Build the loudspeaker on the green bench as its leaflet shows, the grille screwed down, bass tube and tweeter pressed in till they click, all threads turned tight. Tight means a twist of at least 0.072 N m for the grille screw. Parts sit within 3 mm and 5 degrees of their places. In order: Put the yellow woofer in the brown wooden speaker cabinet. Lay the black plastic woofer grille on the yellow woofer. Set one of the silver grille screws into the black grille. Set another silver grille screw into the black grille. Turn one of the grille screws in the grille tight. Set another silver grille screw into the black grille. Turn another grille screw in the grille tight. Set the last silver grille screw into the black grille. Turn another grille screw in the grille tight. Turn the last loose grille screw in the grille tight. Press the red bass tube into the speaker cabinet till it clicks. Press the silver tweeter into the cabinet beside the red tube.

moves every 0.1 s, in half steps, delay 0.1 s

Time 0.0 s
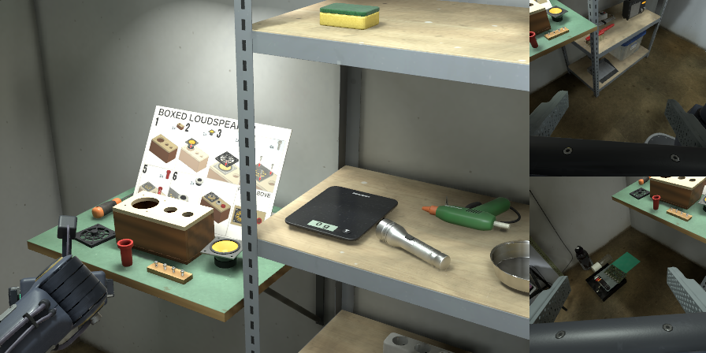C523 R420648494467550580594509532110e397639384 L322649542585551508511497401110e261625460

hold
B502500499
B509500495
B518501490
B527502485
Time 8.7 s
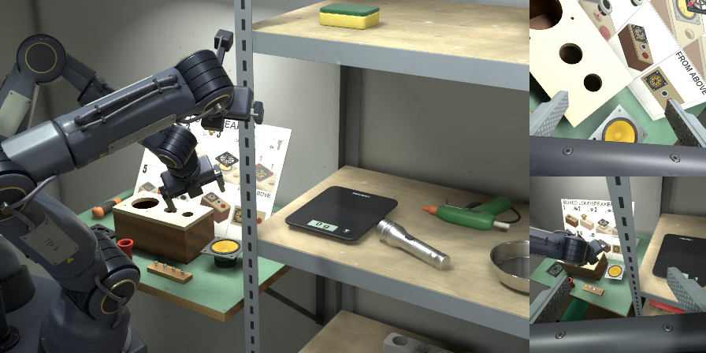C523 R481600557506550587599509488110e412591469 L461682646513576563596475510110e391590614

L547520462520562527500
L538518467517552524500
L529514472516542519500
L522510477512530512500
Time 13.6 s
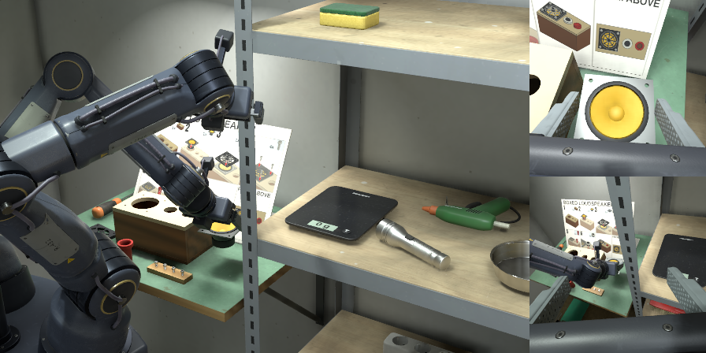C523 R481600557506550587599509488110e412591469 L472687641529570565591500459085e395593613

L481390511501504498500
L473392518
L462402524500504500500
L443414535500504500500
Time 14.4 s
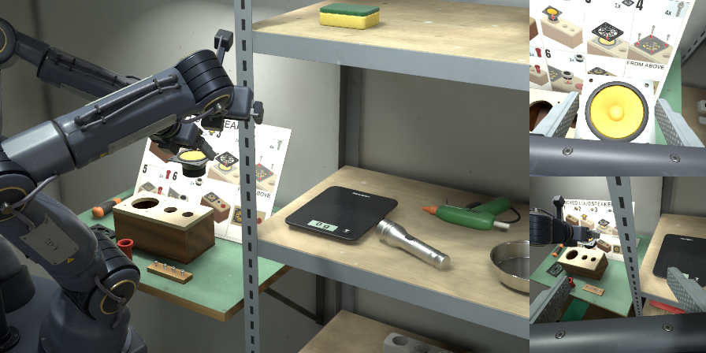C523 R481600557506550587599509488110e412591469 L452653654533570563589500454085e359578614

L407496560500504500500
L412512555
L417532553500502500500
L433558543502504501500
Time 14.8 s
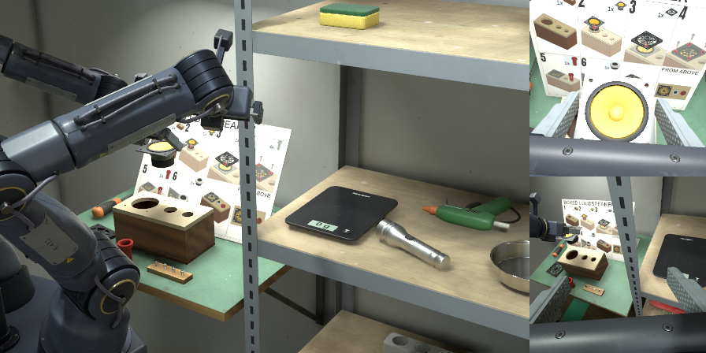C523 R481600557506550587599509488110e412591469 L431656668535570562587500451085e344577612

L450580531502504501500
L470590517500504500500
L483582507
L490560502
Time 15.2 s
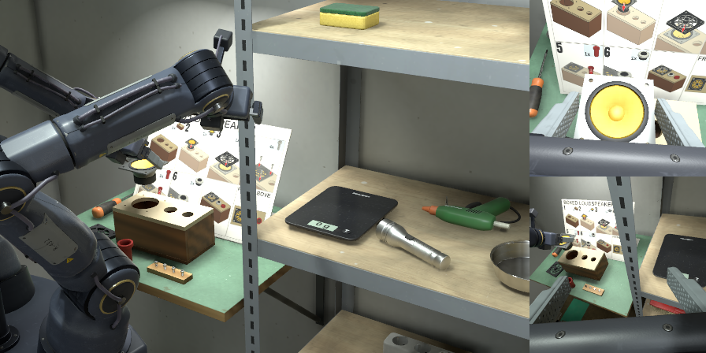C523 R481600557506550587599509488110e412591469 L424672673537570562586500449085e348579617

L496534500500502500500
L498516499
hold
hold
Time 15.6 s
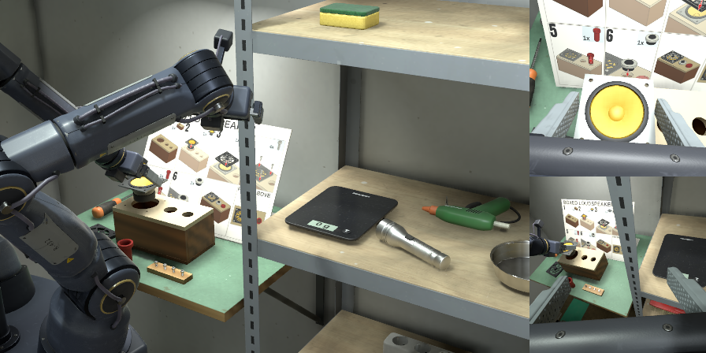C523 R481600557506550587599509488110e412591469 L423679673537570561585500448085e351580620

hold
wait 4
L499506497
L499516497501498498500
L499528497
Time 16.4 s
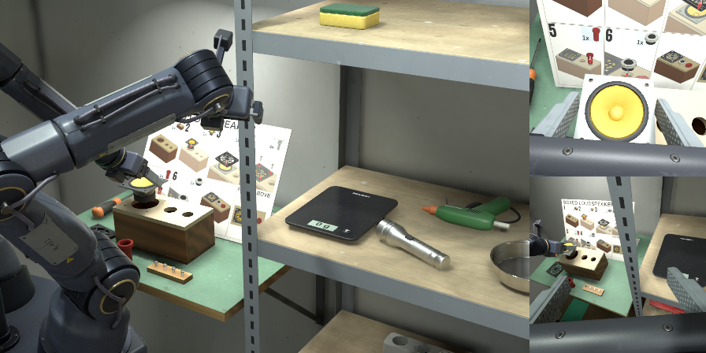C523 R481600557506550587599509488110e412591469 L423681673537570561586500449085e352581621

L498536499
L498538499e517520535
L498536499
L496526498
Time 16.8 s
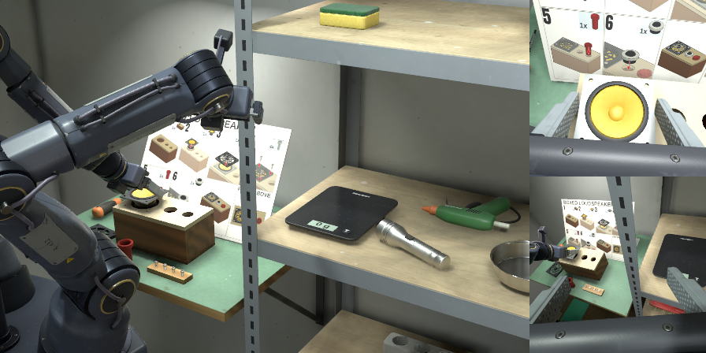C523 R481600557506550587599509488110e412591469 L423688673537569562586499449085e356585628

L498518499500500500515
hold
hold
hold
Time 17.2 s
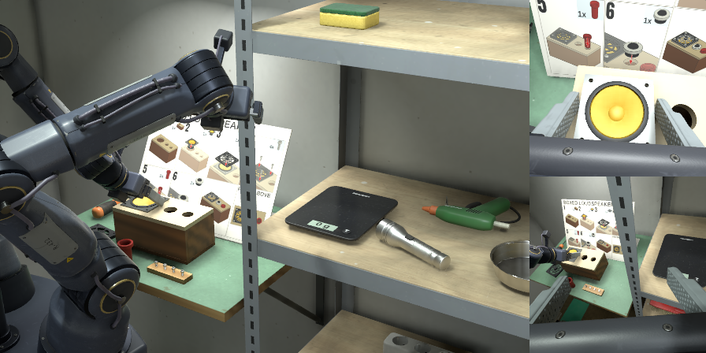C523 R481600557506550587599509488110e412591469 L423691673537569562586500449085e357586630

hold
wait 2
L498500499
hold
hold
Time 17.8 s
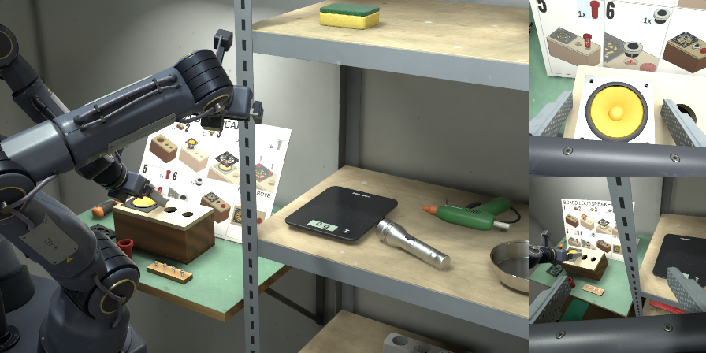C523 R481600557506550587599509488110e412591469 L423691673537569562586500449100e357586630

hold
L497488496
L491476491500500500460
L469470481499498502460
L446470470497494501460
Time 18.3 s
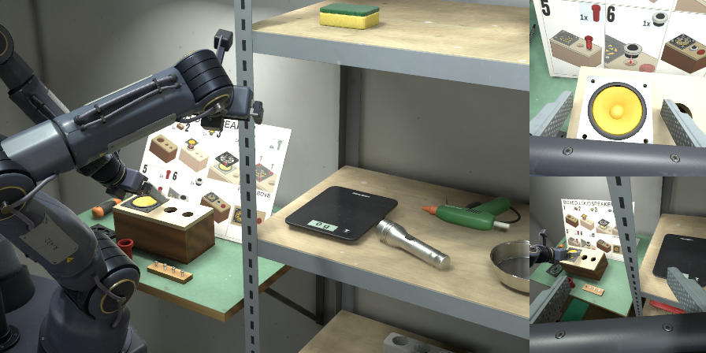C523 R481600557506550587599509488110e412591469 L419687670536570562587500450090e353583626

L422476463497492501460
L407486462496492503460
L401500475496492503473
L406516493496492503500
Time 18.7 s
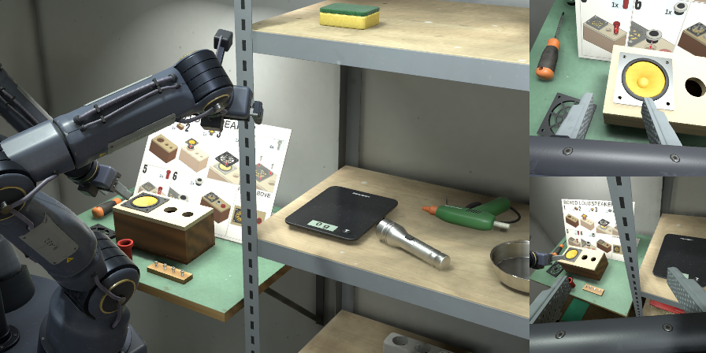C523 R481600557506550587599509488110e412591469 L402684664532572562589500455042e340578615

L429542515496492503500
L446562530497492501500
L463574536497492501500
L475570534497492501500
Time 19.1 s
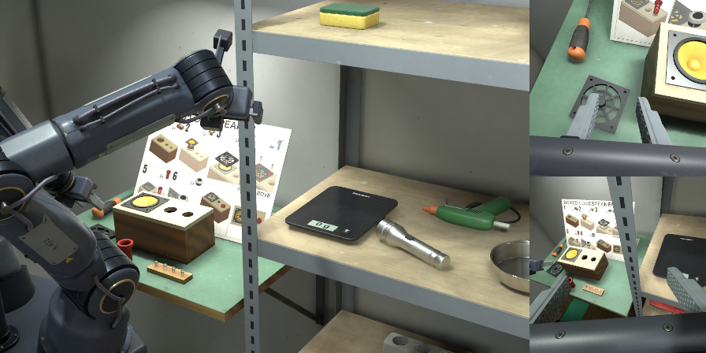C523 R481600557506550587599509488110e412591469 L389696669528573562592500460042e340583624

L483554525497494501500
L490532515
L495514506
hold
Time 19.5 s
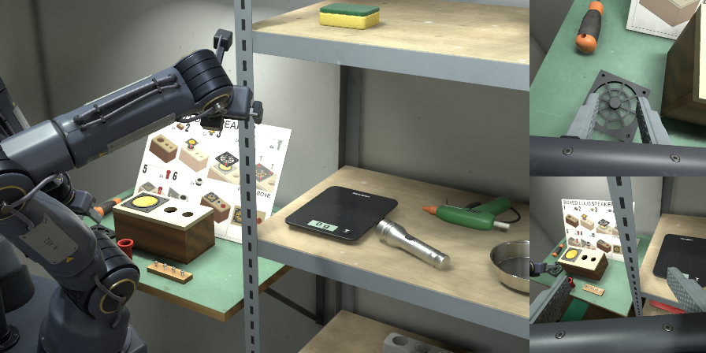C523 R481600557506550587599509488110e412591469 L387705673526574562593499462042e343589634

hold
hold
L501506503
L503516508
L506530516
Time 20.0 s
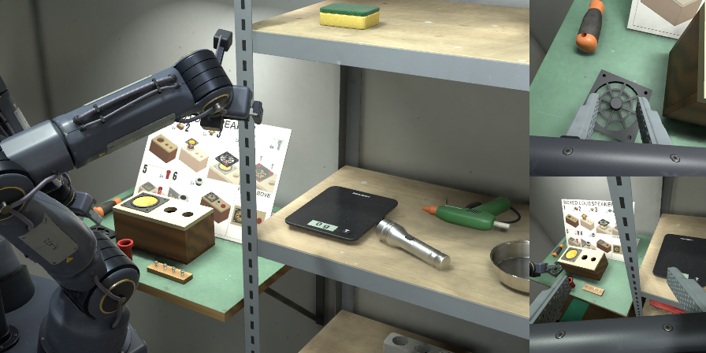C523 R481600557506550587599509488110e412591469 L387707674526574562592500462042e343590636

L507540519
L505534513
L503524508
L501510503
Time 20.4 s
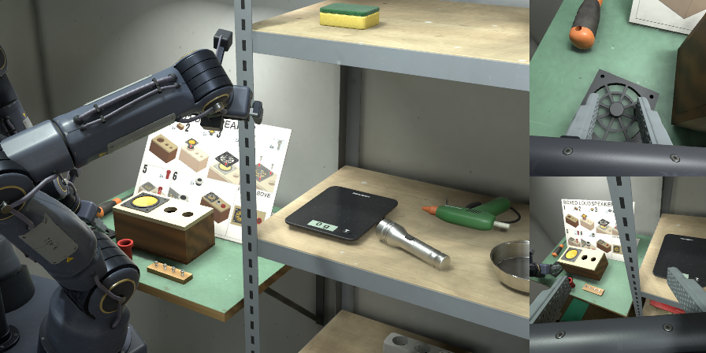C523 R481600557506550587599509488110e412591469 L388714677526574562593500462042e346597643

hold
hold
L498500499500498500465
L498500499
hold
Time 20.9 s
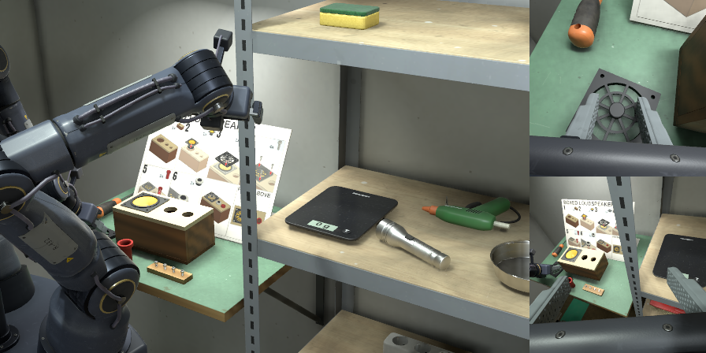C523 R481600557506550587599509488110e412591469 L388714677525574562593500463042e346597644

hold
hold
hold
hold
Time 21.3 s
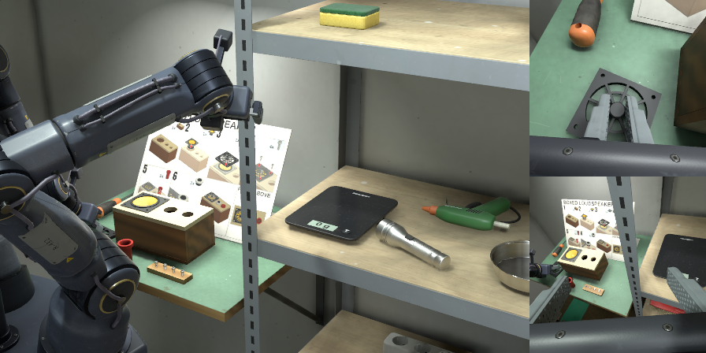C523 R481600557506550587599509488110e412591469 L388714677525574562593500463016e346597643

hold
L499488497
L496472494
L492450485
L488432479
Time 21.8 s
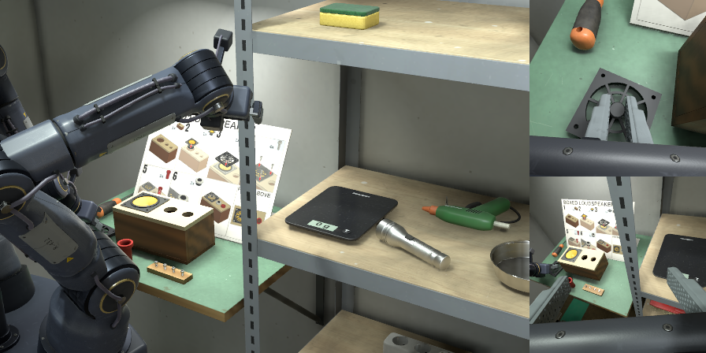C523 R481600558506550587599509488110e412591469 L388710676525574562593500463016e344592638

L486416473499498502500
L483404470501496503500
L482406467502494501500
L484408468
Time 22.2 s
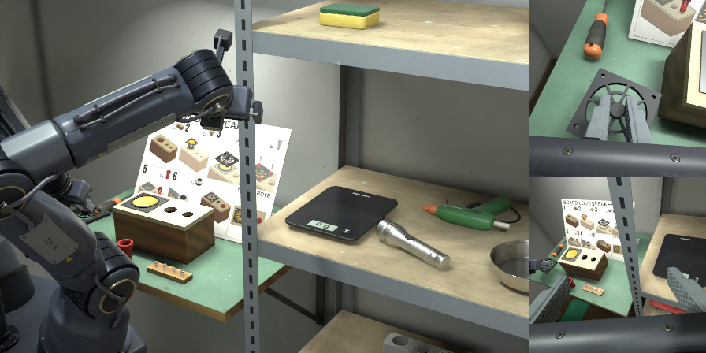C523 R481600557506550587599509488110e412591469 L385692670523574563594501465016e335579614

L487410472500496500500
L489414472
L491412472500496500500
L495408469500496500500
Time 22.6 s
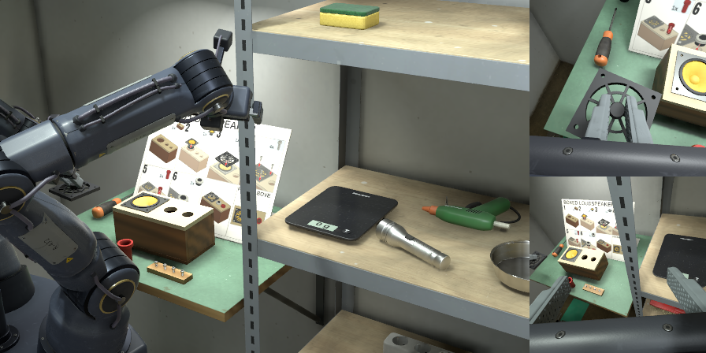C523 R481600557506550587599509488110e412591469 L382672664522574564595500467016e319577592

L502406468499496502500
L511408468497496501500
L532426471497496501500
L559448479500496500500
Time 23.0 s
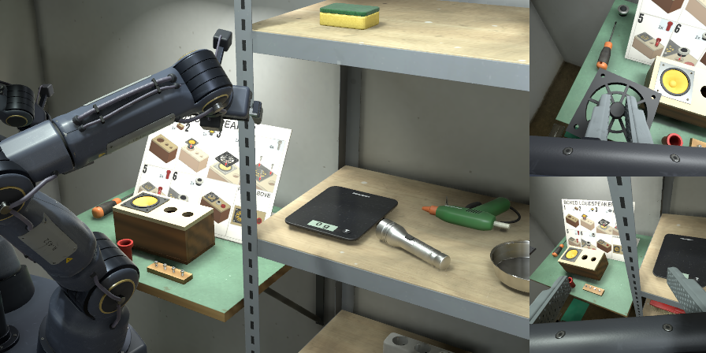C523 R480599557506550587599509488110e412591469 L384653657520574564595500470016e309581583

L582474490500496500500
L592496497500496500500
L591522508500496500500
L580550523500496500500
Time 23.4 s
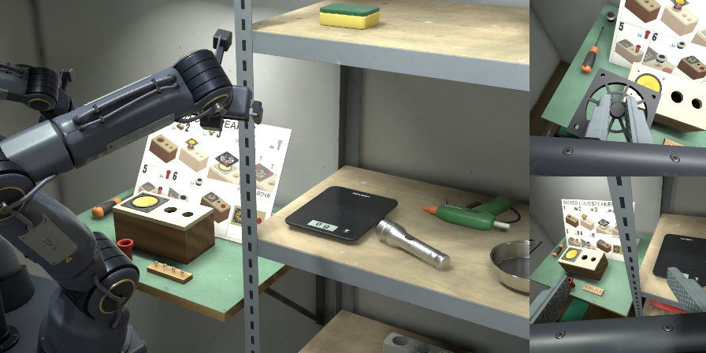C523 R481599557506550587599509488110e412591469 L403650655517575564596500474016e323576598

L563568535500496500500
L547576540501496498500
L539584543501496498500
L536588546
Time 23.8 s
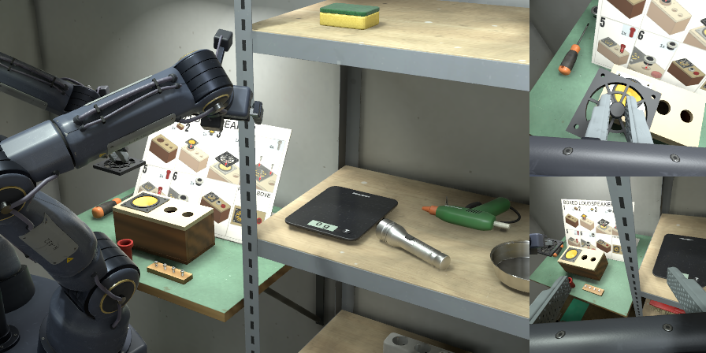C523 R481600557506550587599509488110e412591469 L414664662516575565597500477016e343577614

L530582543500496500500
L525572536
L519558529501498498500
L510538520
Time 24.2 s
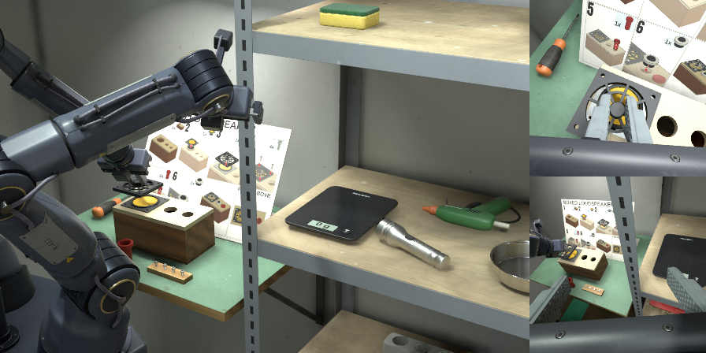C523 R481600557506550587599509488110e412591469 L422682671514575565598500479016e358583625

L504520511
L500506504
hold
L498498499
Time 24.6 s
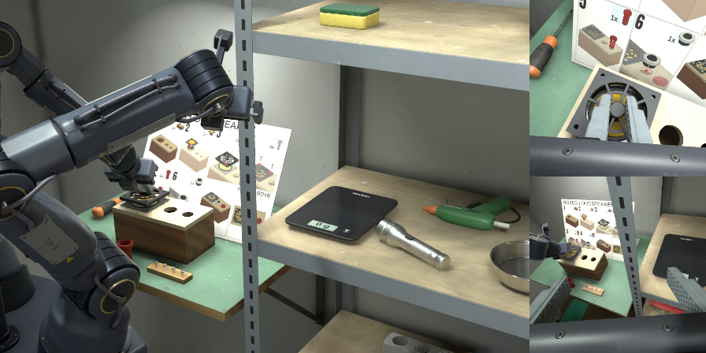C523 R481600557506550587599509488110e412591469 L423685673514574565598500479016e361585627

hold
L498504499500498500500
L497510501
L497514501500498500500
L498516499
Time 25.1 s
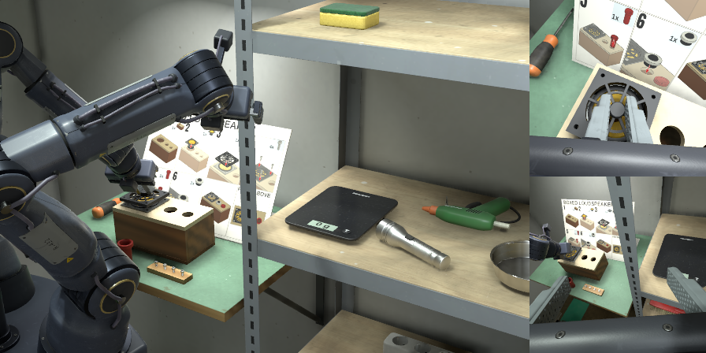C523 R481600557506550587599509488110e412591469 L422686673514574565598500480016e362586628

L498512499500500500514
hold
hold
hold
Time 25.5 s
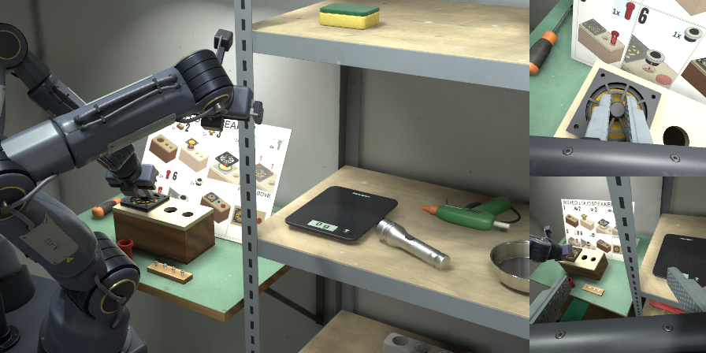C523 R481600557506550587599509488110e412591469 L422689673513574565598500480016e363586628

hold
hold
hold
hold
L500488496
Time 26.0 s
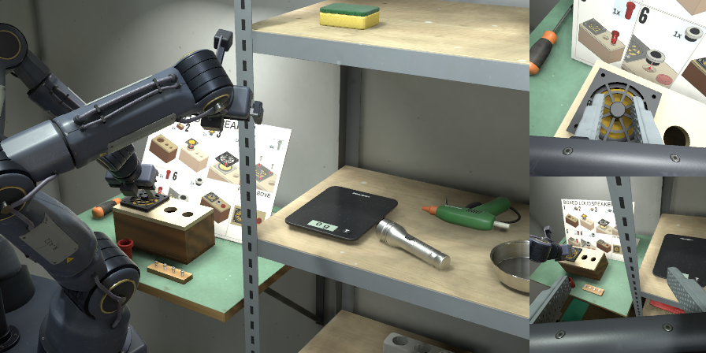C523 R481600557506550587599509488110e412591469 L422689673513574565598500480030e363586628

L500476491498498499500
L501476480494492499500
L504484469488484501486
L510488456483478503500
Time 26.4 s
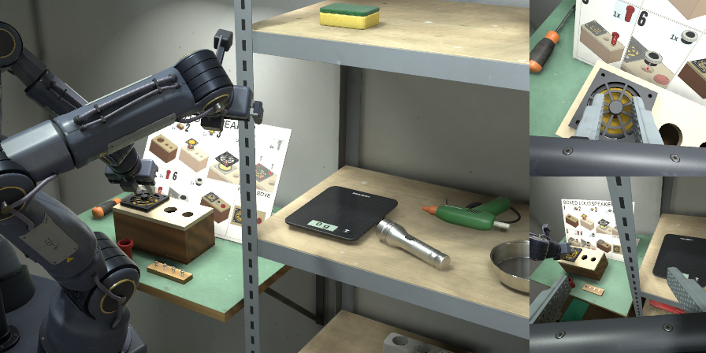C523 R481600557506550587599509488110e412591469 L423685670511577563599499484030e362584626

L511492445477476502500
L511496439475474501500
L513502440475472501500
L515508436474472499500
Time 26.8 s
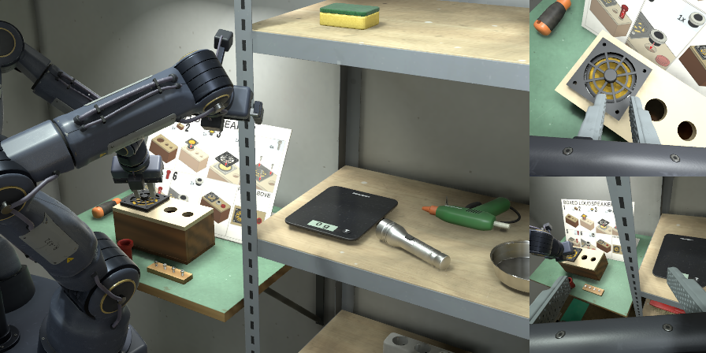C523 R481600557506550587599509488110e412591469 L426684657497587548600500506016e365585625

L513516440475472497500
L512526443473472496500
L512534452474472494500
L510542456475472492500
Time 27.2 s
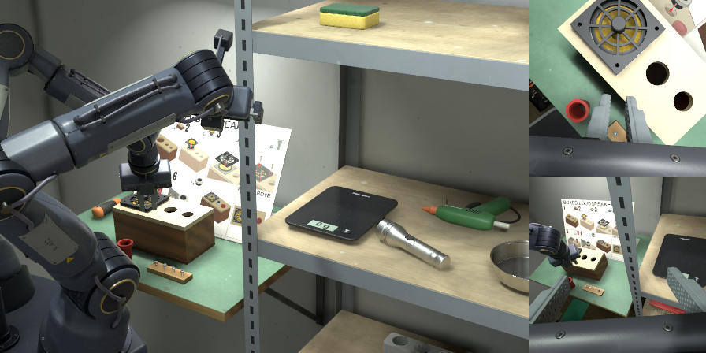C523 R481600557506550587599509488110e412591469 L429688646492594532597500525016e370588627

L510546460476472491500
L509548462477474491500
L509550462477472489500
L508546469479474488500
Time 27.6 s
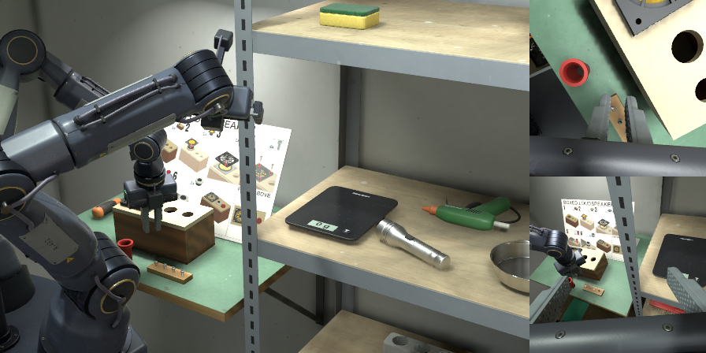C523 R481600557506550587599509488110e412591469 L431698637494599513590500544016e374592632

L507540472483478490500
L505530480487484494500
L503516488491490496500
L501506494
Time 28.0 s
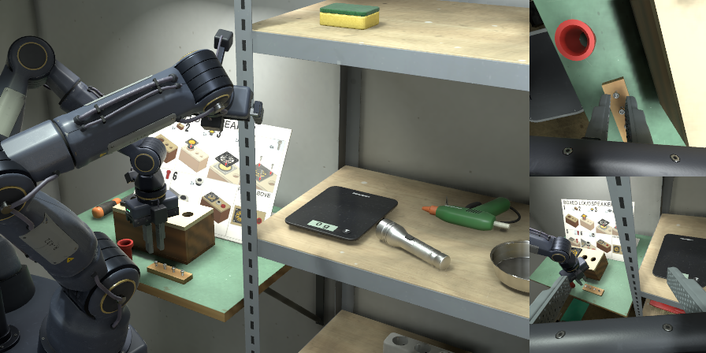C523 R481600557506550587599509488110e412591469 L433706632499600501582500557016e376596635

hold
hold
hold
L497506501
L497516501
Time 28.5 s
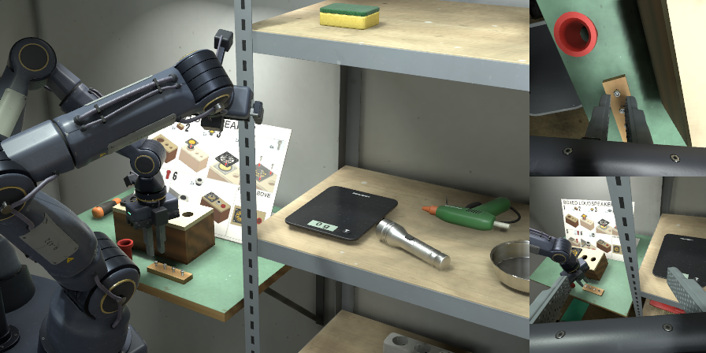C523 R481600557506550587599509488110e412591469 L433707632499600500581500558016e376596635

L497524501501500498500
L498526499
L496522498
L498516499
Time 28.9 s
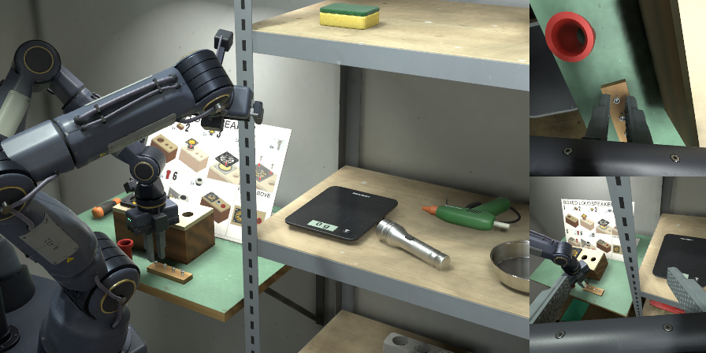C523 R481600557506550587599509488110e412591469 L433712632500600500581500558016e378598637

hold
L498502499
L498500499500500500484
hold
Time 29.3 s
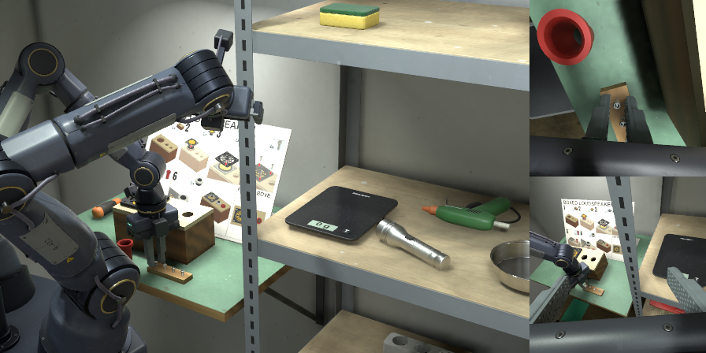C523 R481600557506550587599509488110e412591469 L433714632500600500581500558016e379599637

hold
hold
hold
hold
hold
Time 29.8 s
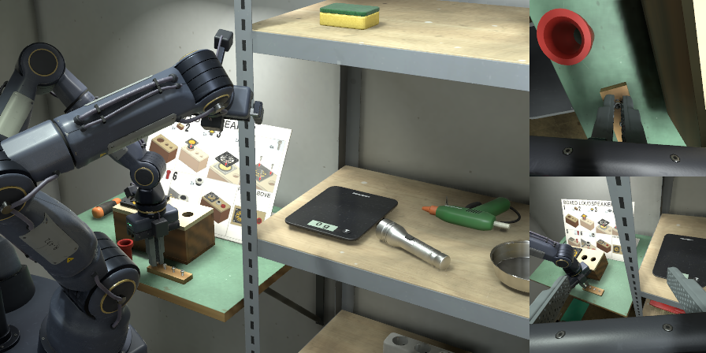C523 R481600557506550587599509488110e412591469 L433714632500600500581500558007e379599637

hold
L498488499
L497476501
L495472502500494500500
L493474505500488500500
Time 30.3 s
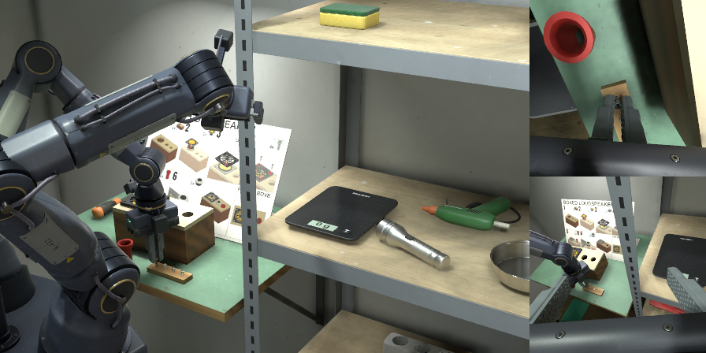C523 R481600557506550587599509488110e412591469 L433710632500600500580500560007e377597636

L493470510500480500500
L490464515500470500500
L488460516500466500500
L487460518500464500500
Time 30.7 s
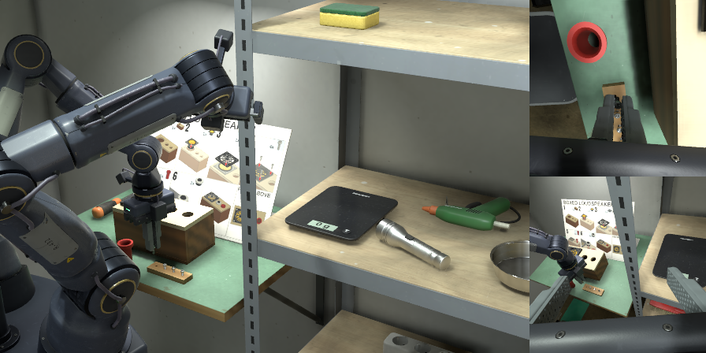C523 R481600557506550587599509488110e412591469 L431702635500600500565500576007e372593634

L486458520500464500500
L486458520500464500500
L484460519500464500500
L486462520500464500500
